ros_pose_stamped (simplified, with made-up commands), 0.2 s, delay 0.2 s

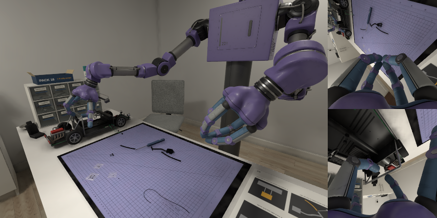R 803 -569 114, 46 -19 -87, 89 4 46, 27, tips 0 -23 163, 146 0 158, 0 23 163, -142 0 161. L 680 119 171, 21 -64 -74, -83 28 -47, 8, tips 0 14 179, 13 0 179, 0 -14 178, -13 0 179. Camera 1080 288 390, -72 -62 -31, -65 76 -3
right_pose: {position: {x: 0.8034, y: -0.5692, z: 0.1143}, orientation: {x: 0.686, y: 0.681, z: 0.097, w: 0.238}}
right_gripper: {position: 0.0271}
right_thumb: {thumb_x: 0.0000, thumb_y: -0.0233, thumb_z: 0.1626}
right_index: {index_x: 0.1457, index_y: 0.0000, index_z: 0.1577}
right_middle: {middle_x: -0.0002, middle_y: 0.0234, middle_z: 0.1631}
right_ring: {ring_x: -0.1425, ring_y: 0.0000, ring_z: 0.1607}
left_pose: {position: {x: 0.6801, y: 0.1193, z: 0.1711}, orientation: {x: 0.487, y: -0.797, z: 0.348, w: 0.083}}
left_gripper: {position: 0.0080}
left_thumb: {thumb_x: 0.0000, thumb_y: 0.0139, thumb_z: 0.1788}
left_index: {index_x: 0.0134, index_y: 0.0002, index_z: 0.1788}
left_middle: {middle_x: 0.0000, middle_y: -0.0138, middle_z: 0.1785}
left_ring: {ring_x: -0.0133, ring_y: 0.0002, ring_z: 0.1788}

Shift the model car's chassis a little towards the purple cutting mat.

right_pose: {position: {x: 0.8064, y: -0.5699, z: 0.1086}, orientation: {x: 0.685, y: 0.681, z: 0.097, w: 0.239}}
right_gripper: {position: 0.0273}
right_thumb: {thumb_x: 0.0000, thumb_y: -0.0234, thumb_z: 0.1626}
right_index: {index_x: 0.1456, index_y: 0.0000, index_z: 0.1581}
right_middle: {middle_x: -0.0003, middle_y: 0.0236, middle_z: 0.1630}
right_ring: {ring_x: -0.1462, ring_y: 0.0000, ring_z: 0.1571}
left_gripper: {position: 0.0081}
left_thumb: {thumb_x: 0.0000, thumb_y: 0.0139, thumb_z: 0.1794}
left_index: {index_x: 0.0133, index_y: 0.0003, index_z: 0.1789}
left_middle: {middle_x: 0.0000, middle_y: -0.0140, middle_z: 0.1786}
left_ring: {ring_x: -0.0133, ring_y: 0.0003, ring_z: 0.1789}
